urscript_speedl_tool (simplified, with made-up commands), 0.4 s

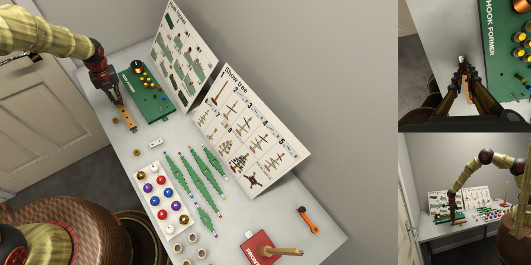R -352 822 581, 1 100 0, 91 -1 41, 11. Base. Camera 877, 1 89 46, 100 -1 0

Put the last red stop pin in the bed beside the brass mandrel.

speedl(in_tool([0.000, 0.002, -0.044, 0.00, 0.00, 0.00]), a=5)
rq_move(255)
set_base([0.000, 0.000, 0.000])
